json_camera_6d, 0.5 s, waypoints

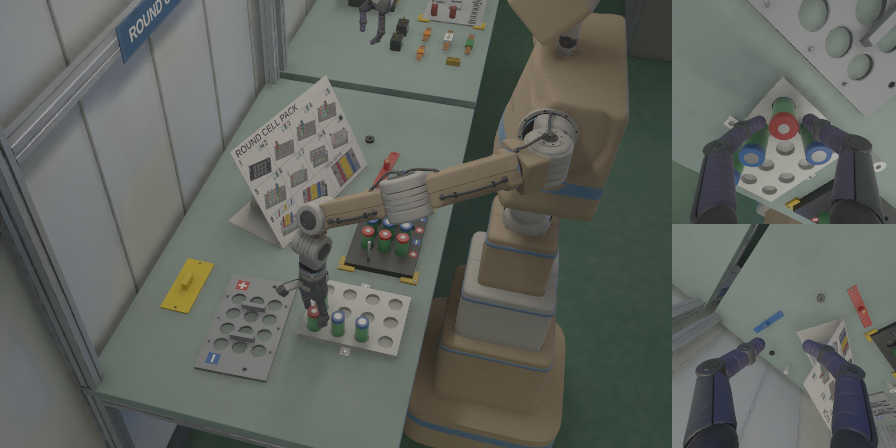R 93 -550 2017, -23 64 73, 46 74 -49, 44, tips 0 -30 146, 0 30 147. L -52 209 1636, 0 70 71, -50 -62 61, 43, tips 0 30 146, 0 -29 147. Base. Camera 1369, 0 -71 -71
{"right": {"position": [0.093, -0.550, 2.017], "rotation": [0.856, -0.225, 0.466, 0.462, 0.737, -0.493], "gripper": 0.044, "thumb": [0.000, -0.030, 0.146], "index": [0.000, 0.030, 0.147]}, "left": {"position": [-0.052, 0.209, 1.636], "rotation": [-0.867, 0.352, -0.352, -0.498, -0.617, 0.609], "gripper": 0.043, "thumb": [0.000, 0.030, 0.146], "index": [0.000, -0.029, 0.147]}, "base": [0.000, 0.000, 0.000]}

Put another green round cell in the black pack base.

{"right": {"position": [0.093, -0.550, 2.017], "rotation": [0.856, -0.224, 0.467, 0.462, 0.736, -0.494], "gripper": 0.044, "thumb": [0.000, -0.031, 0.146], "index": [0.000, 0.030, 0.147]}, "left": {"position": [-0.052, 0.209, 1.636], "rotation": [-0.867, 0.352, -0.352, -0.498, -0.617, 0.610], "gripper": 0.013, "thumb": [0.000, 0.013, 0.143], "index": [0.000, -0.006, 0.141]}, "base": [0.000, 0.000, 0.000]}
